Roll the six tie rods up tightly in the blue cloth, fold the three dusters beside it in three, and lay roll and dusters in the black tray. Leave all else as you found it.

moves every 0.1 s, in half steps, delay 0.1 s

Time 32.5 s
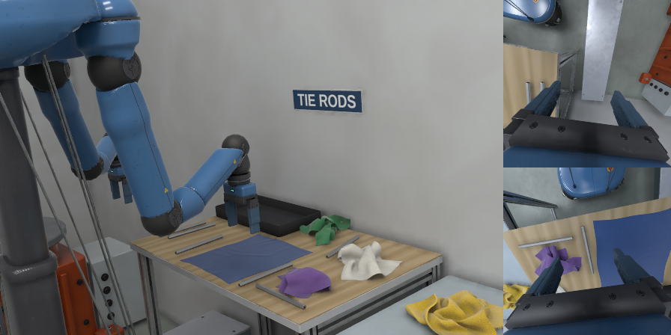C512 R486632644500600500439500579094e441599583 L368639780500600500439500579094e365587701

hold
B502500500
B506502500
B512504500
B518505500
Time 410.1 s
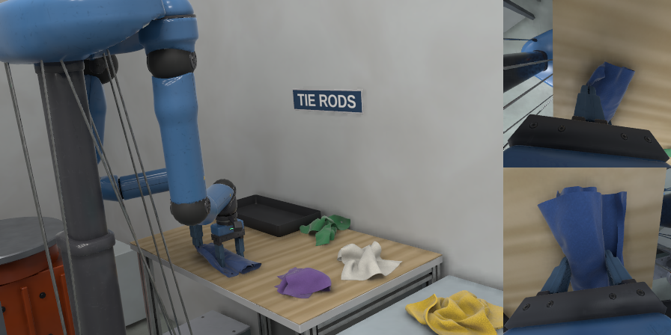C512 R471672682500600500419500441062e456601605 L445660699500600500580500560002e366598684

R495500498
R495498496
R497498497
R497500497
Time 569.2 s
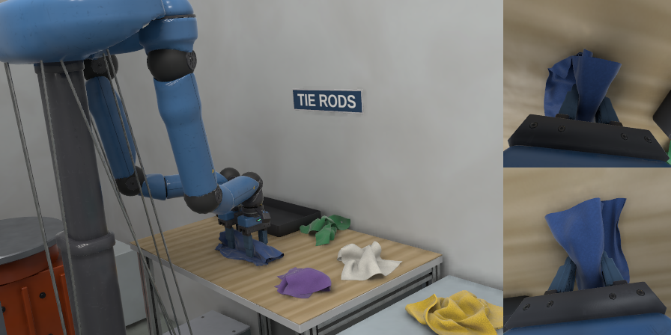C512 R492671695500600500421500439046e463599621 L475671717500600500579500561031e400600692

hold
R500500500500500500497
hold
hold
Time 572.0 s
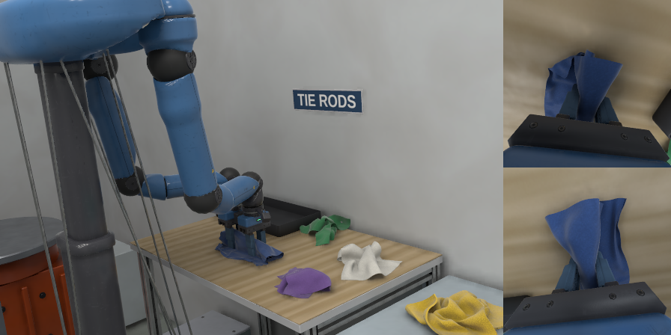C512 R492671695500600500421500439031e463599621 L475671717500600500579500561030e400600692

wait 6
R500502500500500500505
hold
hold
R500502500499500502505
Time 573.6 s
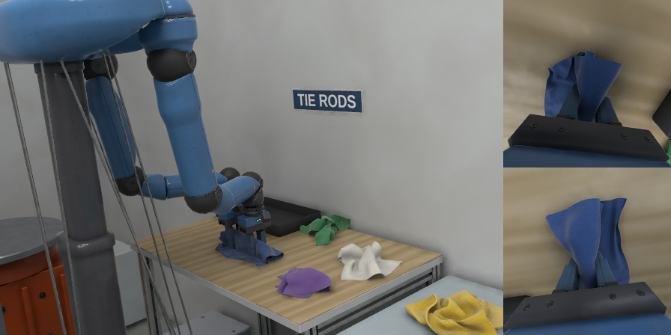C512 R492671695500600500421500439030e463599622 L475671717500600500579500561030e400600692

L500502500500500500500
hold
hold
hold
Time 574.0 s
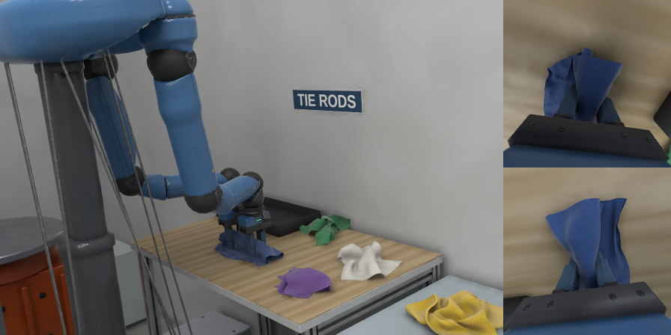C512 R492671695500600500421500439030e463599622 L475671717500600500579500561035e400600692

L500500500500500500505
hold
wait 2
L500498500500500500505
hold
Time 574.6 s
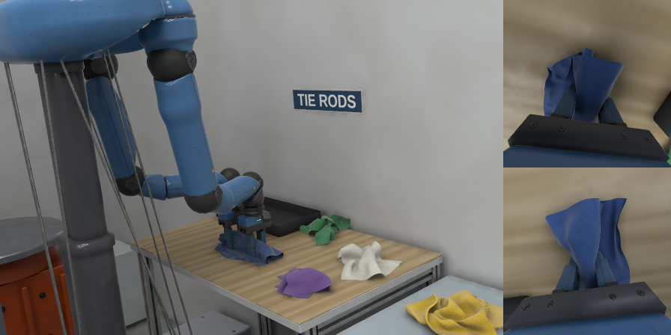C512 R492671695500600500421500439030e463599622 L475671717500600500579500561045e400600692

hold
hold
L500500500500500500505
hold
hold
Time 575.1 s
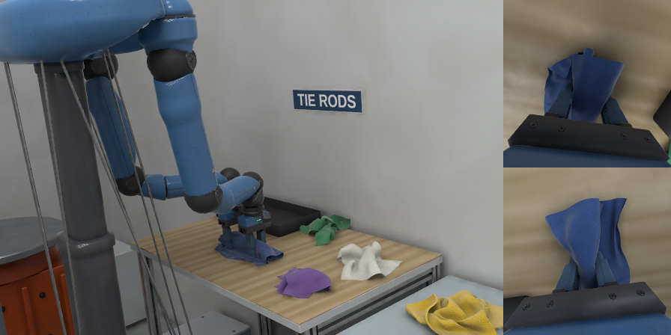C512 R492671695500600500421500439030e463599622 L475671717500600500579500561050e400600692

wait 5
L502496501500500500518
L502490501
L499478502
L497468503
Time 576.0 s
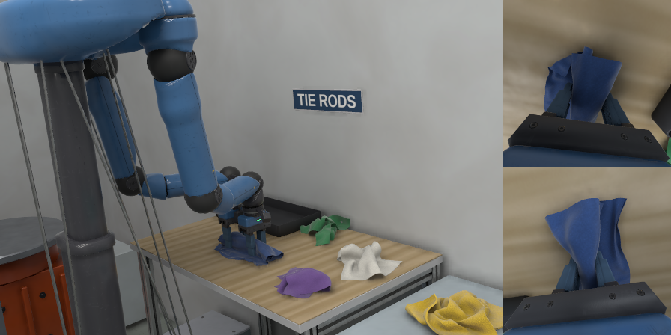C512 R492671695500600500421500439030e463599622 L475669717500600500579500561061e400600692

L496462505
L494460504500500500495
L485464500
L474474495
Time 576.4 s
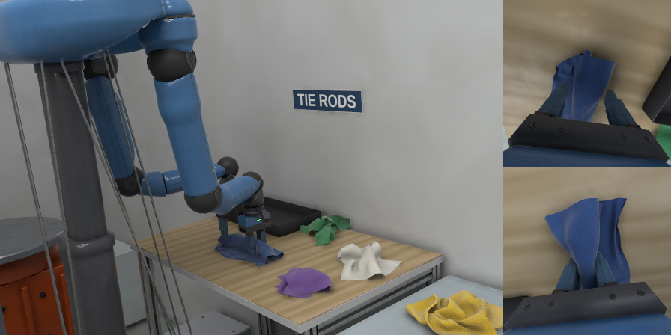C512 R492671695499600500421500439030e463599622 L474661718500600500579500561068e398601691

L463486490
L456496487500500500495
L454504486
L460512487500500500495
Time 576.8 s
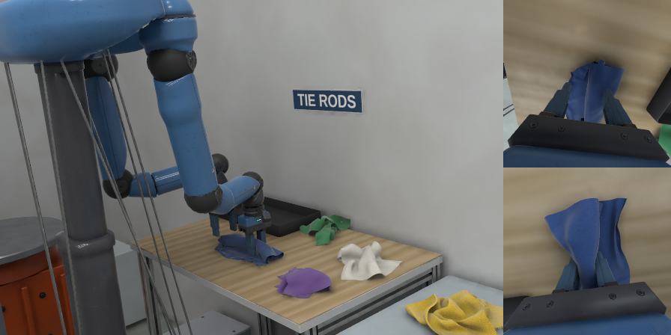C512 R492671695499600500421500439030e463599622 L466658716500600500579500561059e391601689

L474522490
L485528494499500502495
L495518496
L499506497500500500495
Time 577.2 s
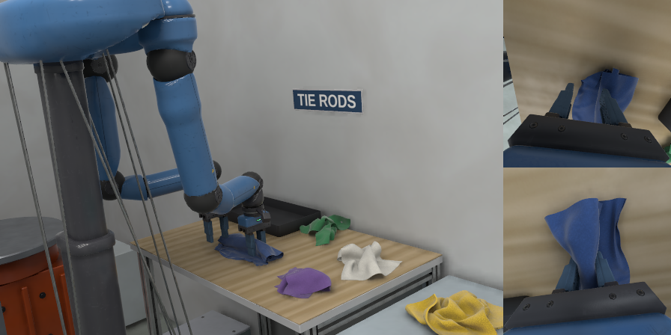C512 R492671695500600500421500439030e463599622 L460663713500600500579500561049e385601687

hold
L500500500500500500495
hold
L500500500500500500495
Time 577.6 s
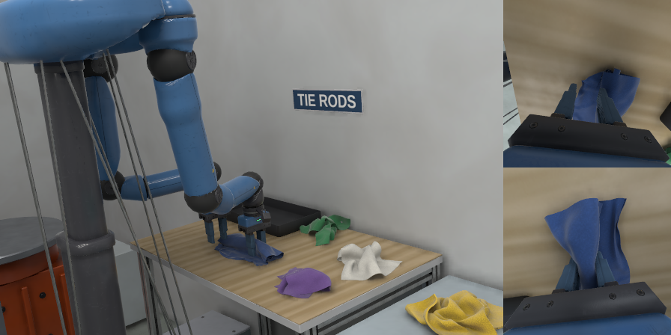C512 R492671695499600500421500439031e463599622 L460663713500600500579500561039e384601686

hold
L500500500500500500495
hold
hold
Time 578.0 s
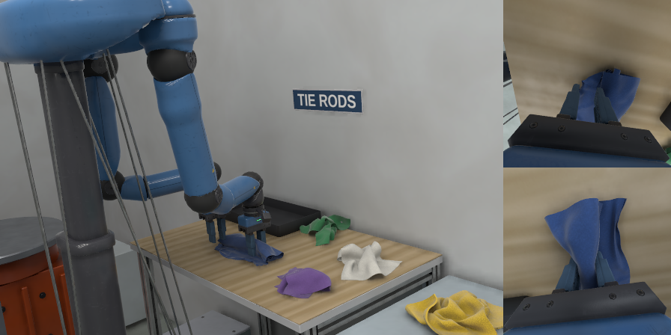C512 R492671695500600500421500439030e463599622 L460663713500600500579500561029e384601686

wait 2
L501508498
L502518495500500500497
L503522493
L501522492
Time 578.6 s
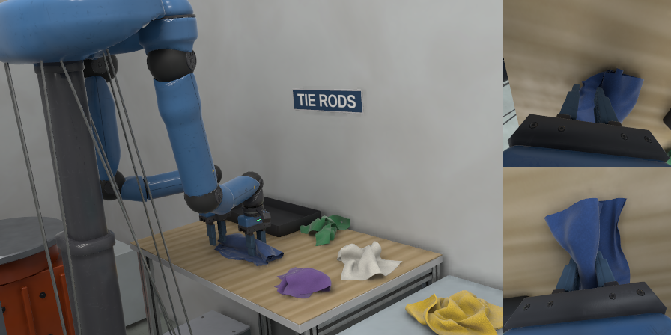C512 R492671695500600500421500439030e463599622 L460666713500600500579500561029e385601687

L501520494
L502516496
L501514498
L500512500
